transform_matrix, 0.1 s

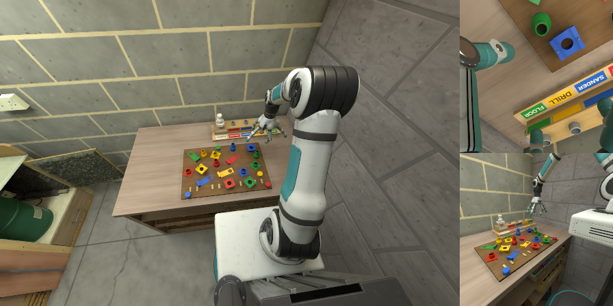R 593 -95 208, 0 0 -100, 100 3 0, 127, tips 0 -47 147, 111 -36 130, 49 68 147, -49 68 147, -111 -36 130. Base. Head -7 54. Camera 14 177 876, 58 -7 -81, -12 -99 0
matrix: -0.027 1.000 0.000 0.593 1.000 0.027 0.001 -0.095 0.001 0.000 -1.000 0.208; gripper: 0.127; thumb: 0.000 -0.047 0.147; index: 0.111 -0.036 0.130; middle: 0.049 0.068 0.147; ring: -0.049 0.068 0.147; little: -0.111 -0.036 0.130
base: 0.000 0.000 0.000
head: -0.120 0.948

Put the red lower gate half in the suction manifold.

matrix: -0.027 0.999 0.019 0.636 1.000 0.027 0.003 -0.085 0.002 0.019 -1.000 0.208; gripper: 0.128; index: 0.111 -0.036 0.129; little: -0.111 -0.036 0.129
